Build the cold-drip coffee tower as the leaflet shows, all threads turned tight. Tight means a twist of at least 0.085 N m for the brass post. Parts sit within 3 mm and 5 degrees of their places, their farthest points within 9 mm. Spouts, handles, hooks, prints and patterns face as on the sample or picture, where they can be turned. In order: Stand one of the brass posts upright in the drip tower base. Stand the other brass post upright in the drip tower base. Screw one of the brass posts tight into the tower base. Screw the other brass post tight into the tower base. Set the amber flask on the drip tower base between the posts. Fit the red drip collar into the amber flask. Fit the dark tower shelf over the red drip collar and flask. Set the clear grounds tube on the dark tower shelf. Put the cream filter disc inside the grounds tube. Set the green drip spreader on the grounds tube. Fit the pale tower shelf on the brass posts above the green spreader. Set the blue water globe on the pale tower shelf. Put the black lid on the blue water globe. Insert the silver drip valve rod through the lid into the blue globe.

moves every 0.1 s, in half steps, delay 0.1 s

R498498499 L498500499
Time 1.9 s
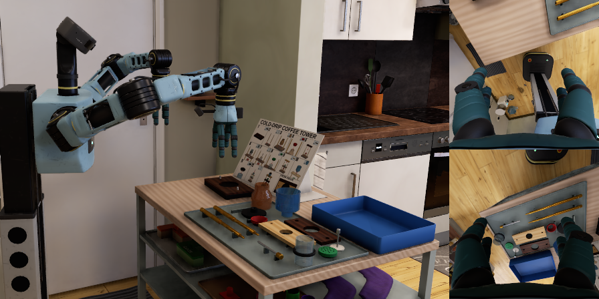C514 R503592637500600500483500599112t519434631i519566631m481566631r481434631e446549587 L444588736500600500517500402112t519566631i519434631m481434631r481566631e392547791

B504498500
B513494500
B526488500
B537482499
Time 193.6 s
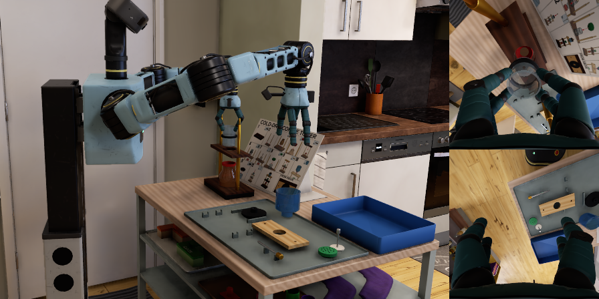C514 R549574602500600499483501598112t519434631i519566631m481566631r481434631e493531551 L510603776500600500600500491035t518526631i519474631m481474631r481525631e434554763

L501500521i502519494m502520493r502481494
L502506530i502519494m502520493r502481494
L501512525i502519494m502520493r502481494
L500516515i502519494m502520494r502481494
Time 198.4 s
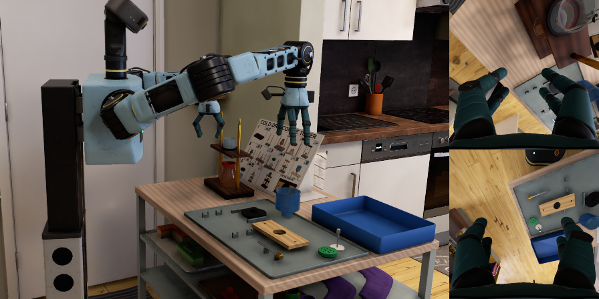C514 R549574602500600499483501598112t519434631i519566631m481566631r481434631e493531551 L489606757500600500600500491053t519535631i519466631m481466631r481535631e413559765

L499500498
hold
B500499499
B500492494
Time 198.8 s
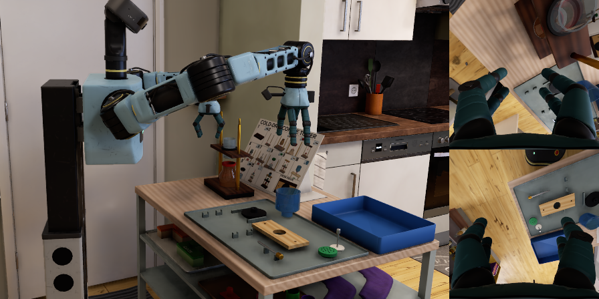C514 R549574602500600499483501598112t519434631i519566631m481566631r481434631e493531551 L489606757500600500600500491053t519535631i519466631m481466631r481535631e413559765

B501479485
B501463474
B501451465
B500444460
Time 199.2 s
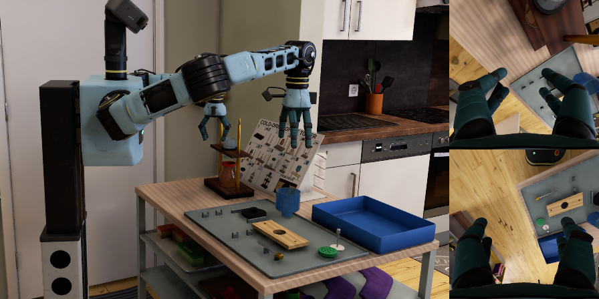C514 R549573586500600499488501599112t519434631i519566631m481566631r481434631e491531540 L497607744500600499599500486053t519535631i519466631m481466631r481535631e420558757

L498494491 B500442459
B500445461
B501454467
B501467476
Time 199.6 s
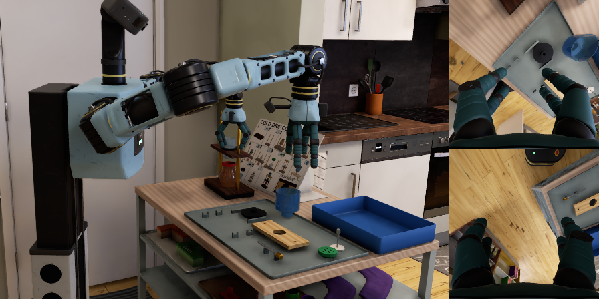C514 R546574544500600500499500600112t519434631i519566631m481566631r481434631e483531508 L513605708500600501597500474053t519535631i519466631m481466631r481535631e437559732

B500483487
B503492492
B513490488
B526481477
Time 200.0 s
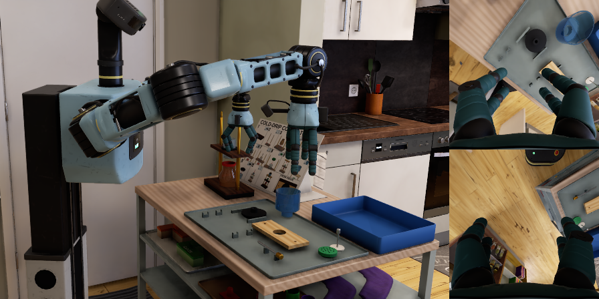C514 R544573533500600500503500600112t519434631i519566631m481566631r481434631e479531496 L518606698500600500596500471053t519535631i519466631m481466631r481535631e444559722

B536471466
B543464458
B545461456
B543463458
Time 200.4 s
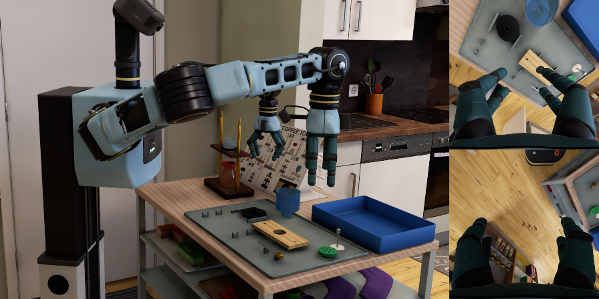C514 R553574507500600500513501599112t519434631i519566631m481566631r481434631e483532479 L543606674500600500592500461053t519535631i519466631m481466631r481535631e469558707

B537469464
B527478474
B514489486
hold
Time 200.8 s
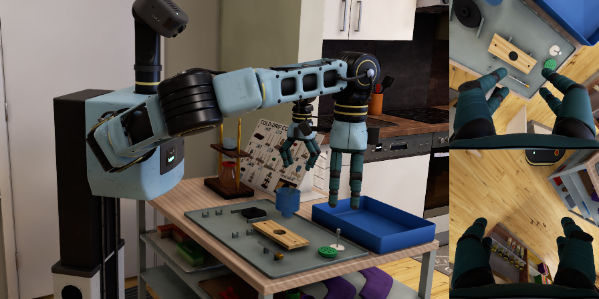C514 R558574481500600500522500597112t519434631i519566631m481566631r481434631e485531459 L563606648500600501588500453053t519535631i519466631m481466631r481535631e494559688

hold
hold
hold
hold
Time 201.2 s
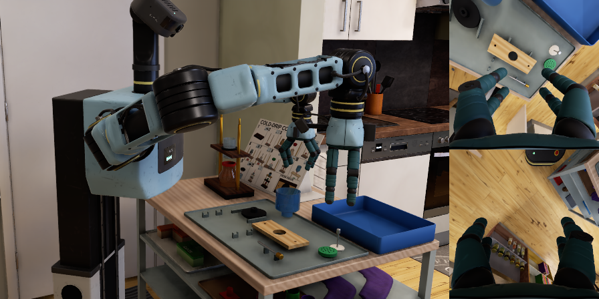C514 R556573483500600499523501597112t519434631i519566631m481566631r481434631e485531458 L562606650500600500588500453053t519535631i519466631m481466631r481535631e496559686

hold
hold
hold
hold
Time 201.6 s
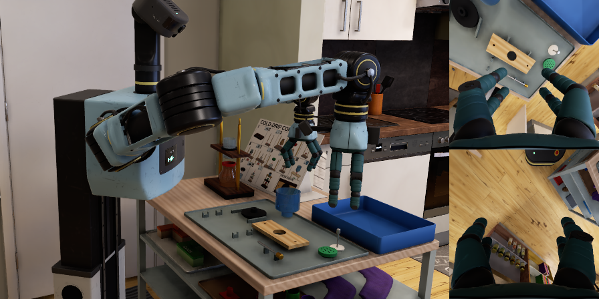C514 R557574482500600500523500597112t519434631i519566631m481566631r481434631e485531458 L563606649500600500588500452053t519535631i519466631m481466631r481535631e496559686

hold
hold
L501502496t500499500i500501500m500501500r500499500
L509514490500504500500t500488500i500512500m500512500r500488500
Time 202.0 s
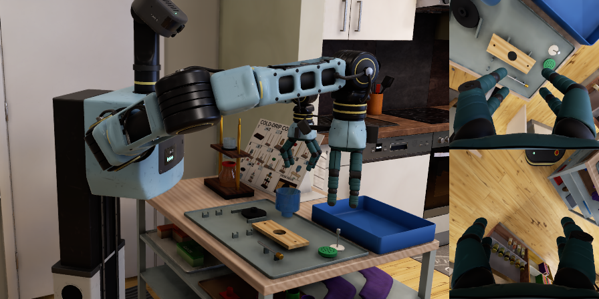C514 R557574482500600500523501597112t519434631i519566631m481566631r481434631e485531458 L563606649500600500588500452052t519535631i519466631m481466631r481535631e496559686

L521530485500510500500
L540550476500516500500t500488500i500512500m500512500r500488500
L555568467500520500500t500498499i500503499m500503499r500497499
L565580458501524498500t500494499i500509498m500510498r500490498
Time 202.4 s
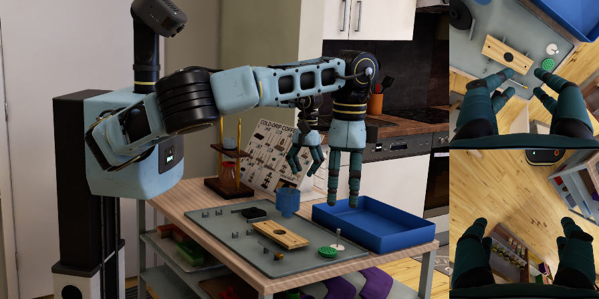C514 R557574482500600499523501597112t519434631i519566631m481566631r481434631e485531458 L568611647500600500585500447028t519522631i519478631m481478631r481523631e500558685

L570588455501526498500t500498500i500503500m500503500r500497500
L570588455501528498500t500494499i500509498m500509498r500491498
L568586456499528498500t500499501i500500501m500499501r500500501
L560578460499524498500t500497499i500505499m500505499r500495499
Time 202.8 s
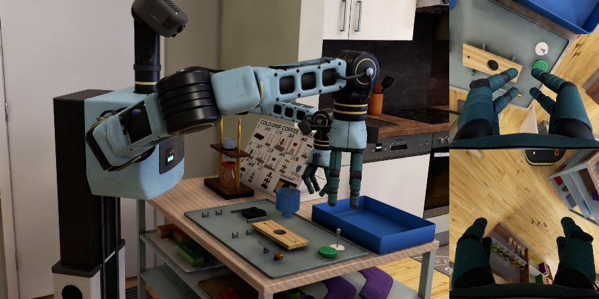C514 R557574482500600499523501597112t519434631i519566631m481566631r481434631e485531458 L579626640499600500576501435017t519518630i519484630m481484630r481516630e512560678

L553568465499522498500t500501501i500497501m500497501r500503501
L543554472501516496500
L531540479501512496500i500497501r500503501
L518522488
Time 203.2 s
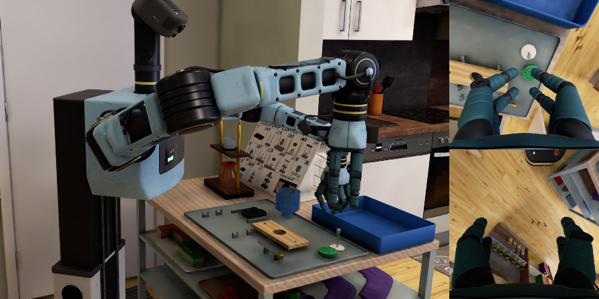C514 R557574482500600499523501597112t519434631i519566631m481566631r481434631e485531458 L589637634499600500568501427019t519518631i519483630m481483631r481518630e522564670

L508510494501504498500
hold
hold
hold
L498516501498500499500
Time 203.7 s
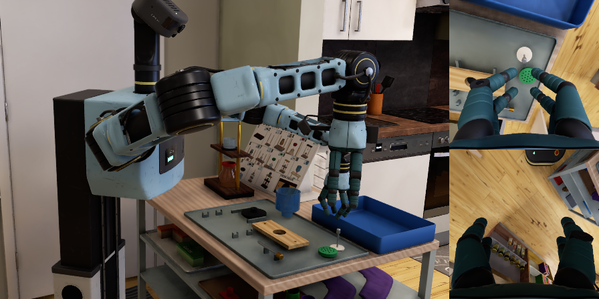C514 R557574482500600500523501597112t519434631i519566631m481566631r481434631e485531458 L590639633500600500566500425020t519518631i519482631m481482631r481518631e524565667

L497534503
L497554503e510514486
L498562501
L498556499
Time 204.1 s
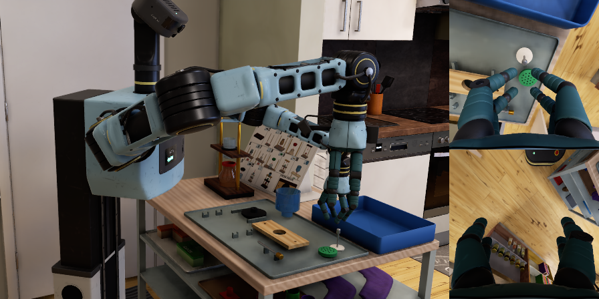C514 R557574482500600500523501597112t519434631i519566631m481566631r481434631e485531458 L590644633500600500566500425020t519518631i519482631m481482631r481518631e524566666

L498546499
L498526499
hold
hold
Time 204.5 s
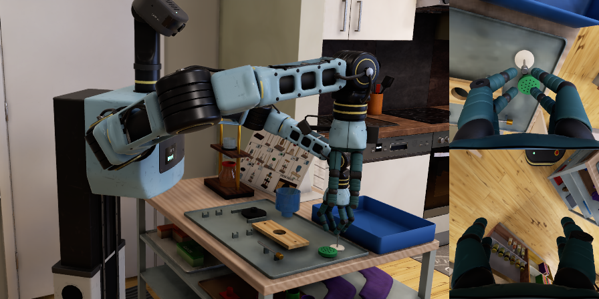C514 R557574482500600500523501597112t519434631i519566631m481566631r481434631e485531458 L591653633500600500566500425020t519518631i519482631m481482631r481518631e526569664

hold
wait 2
Lt500495500i500504500m500504500r500496500
hold
Lt500495500i500504500m500504500r500495500
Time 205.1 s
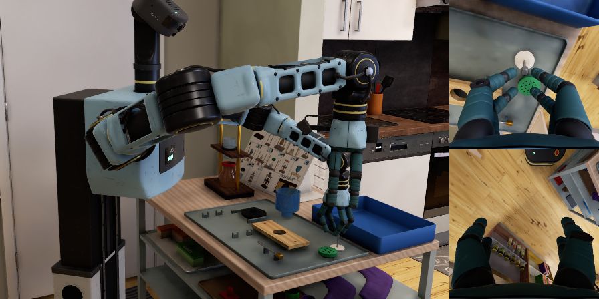C514 R557574482500600500523501597112t519434631i519566631m481566631r481434631e485531458 L591653634500600500566500425018t519517631i519482631m481482631r481518631e526569664

Lt500495500i500504500m500504500r500495500
Li500504500m500504500r500496500
Lt500499500i500501500m500501500r500499500
L498500499t500496498i500507498m500505498r500494498
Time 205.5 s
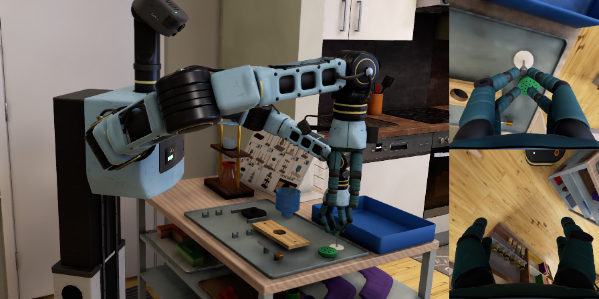C514 R557574482500600500523501597112t519434631i519566631m481566631r481434631e485531458 L591653634500600500566500425009t519511632i519486631m481487631r481512631e526569664

Lt500492496i500513494m500511495r500489495
Lt500490495i500516493m500513494r500486493
Li500515493r500490495
Lt500490496i500516493m500509496r500491496
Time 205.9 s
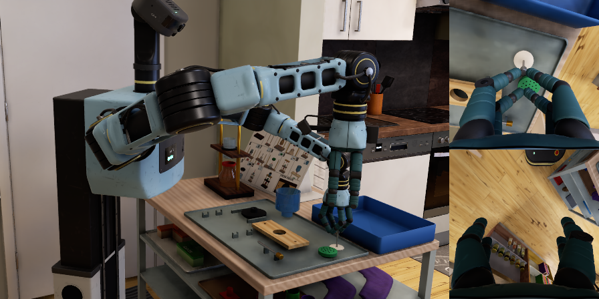C514 R557574482500600500523501597112t519434631i519566631m481566631r481434631e485531458 L591653634500600500566500425006t519510631i519488631m481493629r481506629e526569664

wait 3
Lt500495498i500509496m500502499r500498499
Lt500496499i500508497m500501500r500499500
hold
hold
L496488499
L496466499
L495436496
L490412491t500497499m500504499r500496499
L482392483t500503501i500497502m500497502r500504502
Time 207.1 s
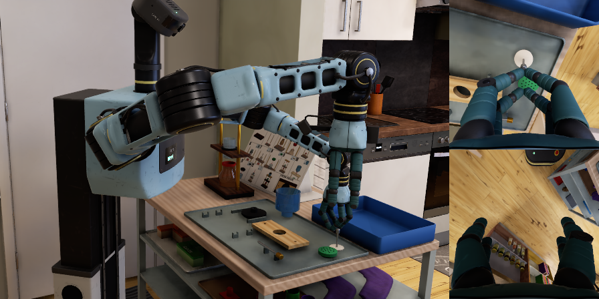C514 R557574482500600500523501597112t519434631i519566631m481566631r481434631e485531458 L590649633500600500566500425000t519507630i519493629m481493629r481506629e525567665

L472378474r500504502
L466368466i500497502
L463364461
L463362461
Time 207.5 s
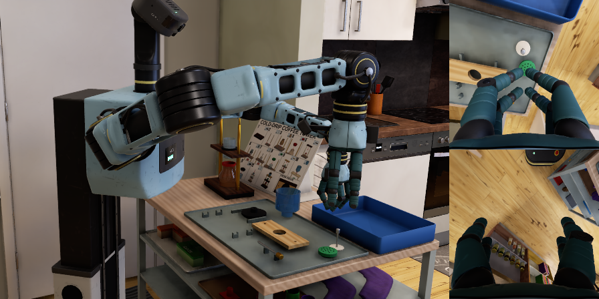C514 R557574482500600500523501597112t519434631i519566631m481566631r481434631e485531458 L587630630501600499566499425002t519509631i519491630m481490631r481509631e522561670

L463362461e498456499
L462368463
L464378465
L469396469
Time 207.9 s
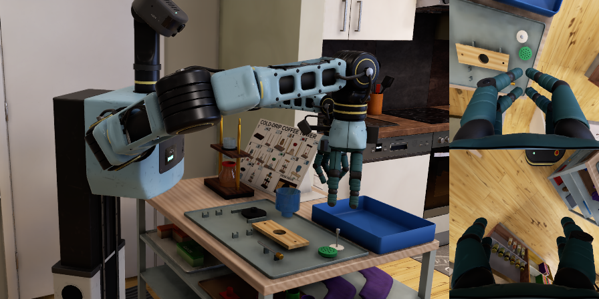C514 R557574482500600500523501597112t519434631i519566631m481566631r481434631e485531458 L581607623501600500567499425003t519510631i519490631m481490631r481510631e520555671

L476418475
L484444483
hold
L495488496
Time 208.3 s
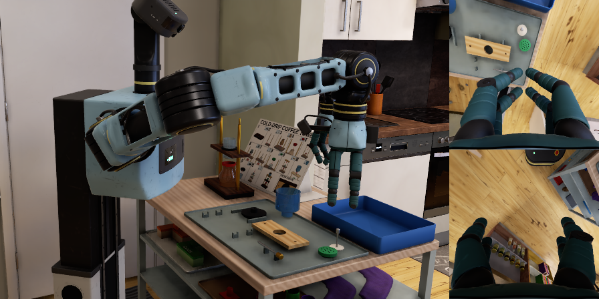C514 R557574482500600500523500597112t519434631i519566631m481566631r481434631e485531458 L577593619501600500566499425003t519510631i519490631m481490631r481510631e521551670

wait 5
L498500501
hold
hold
B497503503
